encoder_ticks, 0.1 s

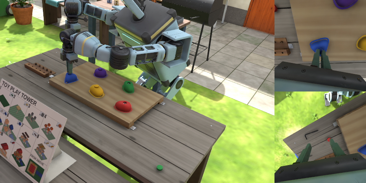R joints 128 73 -77 129 103 -103 57, 384 -325 956, 0 0 -100, -1 100 0, 62. L joints 122 -3 -83 67 87 -96 70, 540 -73 899, 1 -1 -100, -1 100 -1, 7. Torso joints 335. Base. Camera 1158 1195 1684, -56 -62 -54, -78 62 9
3500,2875,1172,3513,3220,874,2696,62,3438,2013,1106,2808,3040,954,2845,7,335,0,0,2048

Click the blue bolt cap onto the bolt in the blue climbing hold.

3502,2875,1174,3514,3222,872,2698,62,3440,2014,1109,2812,3043,944,2848,9,334,0,0,2048
